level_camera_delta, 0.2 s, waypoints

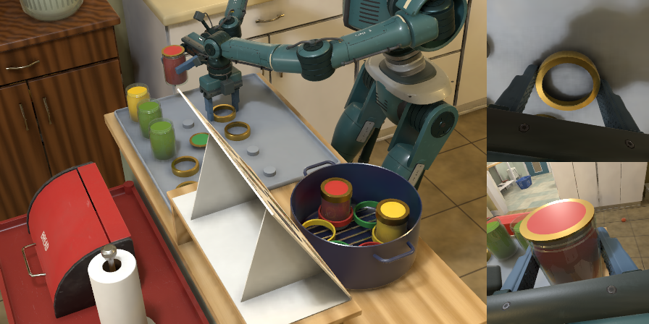R -249 1012 1822, -79 19 -59, -60 1 80, 65. L -112 1123 1738, 0 100 -1, 84 1 55, 71. Base. Camera 1141, -3 60 80, 100 5 0

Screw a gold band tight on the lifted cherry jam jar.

R500499500500500500489 L500500500500500500487
